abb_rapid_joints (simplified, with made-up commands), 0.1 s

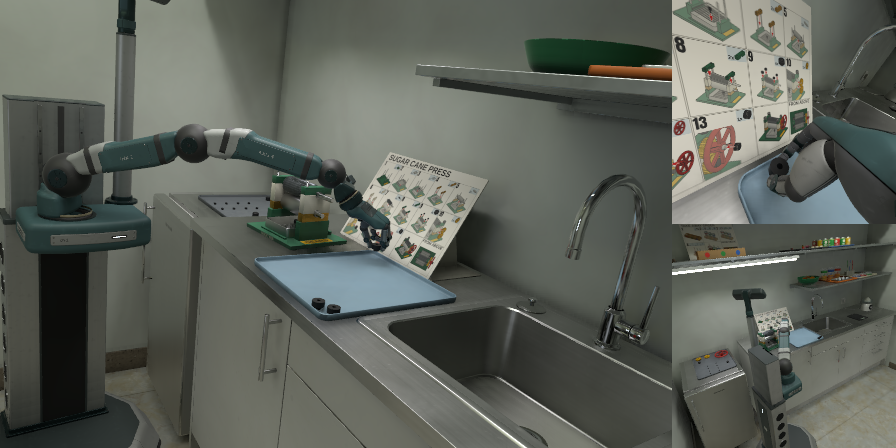R joints -53 63 39 36 35, 532 670 956, -16 36 -92, 90 43 0, 10, tips 15 29 124, 15 65 125, 7 44 67. Torso joints 571. Base. Camera 1587 -317 1371, -76 60 -25, 59 80 12
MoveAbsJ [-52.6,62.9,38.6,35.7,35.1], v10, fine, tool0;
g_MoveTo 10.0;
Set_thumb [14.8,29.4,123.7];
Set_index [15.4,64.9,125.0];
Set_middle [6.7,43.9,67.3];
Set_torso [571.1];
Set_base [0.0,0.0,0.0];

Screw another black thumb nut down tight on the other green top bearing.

MoveAbsJ [-54.0,56.9,43.5,36.8,35.3], v300, fine, tool0;
g_MoveTo 0.0;
Set_thumb [16.2,44.2,119.6];
Set_index [17.5,50.1,120.6];
Set_middle [6.7,43.9,65.7];
Set_base [-0.1,0.0,0.0];
